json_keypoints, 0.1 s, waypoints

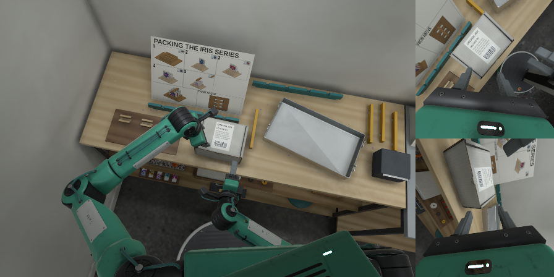R 414 5 164, 84 -23 -49, 47 -14 87, 60. L 537 108 211, 9 -32 -94, -97 -25 0, 60. Base. Camera 163 126 1270, 33 -3 -94, -4 -100 2
{"right": {"points": [313.6, 32.2, 222.9, 395.4, 10.5, 128.9, 433.4, -0.8, 198.8]}, "left": {"points": [527.2, 146.4, 323.8, 498.7, 97.3, 210.7, 576.3, 117.7, 210.8]}, "base": [0.0, 0.0, 0.000]}

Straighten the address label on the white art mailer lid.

{"right": {"points": [312.8, 31.1, 224.1, 394.5, 9.1, 130.0, 432.4, -2.3, 199.9]}, "left": {"points": [528.8, 148.8, 325.0, 500.0, 98.9, 212.4, 577.5, 119.6, 211.9]}, "base": [0.6, 0.4, 0.000]}
